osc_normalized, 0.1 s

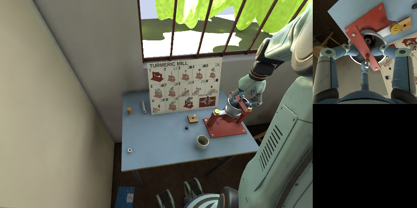R 296 -329 197, -2 -5 -100, 95 31 -3, 34, tips 0 -25 133, 22 13 133, -21 12 132. Base. Camera 49 183 676, 60 -23 -77, -35 -94 0

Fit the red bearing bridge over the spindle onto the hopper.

[-0.003, 0.028, 0.081, 0.000, 0.000, 0.014, 0.64, 0.000, 0.013, -0.012, -0.019, -0.012, -0.013, 0.019, -0.006, -0.012, 0.000, 0.000, 0.000]
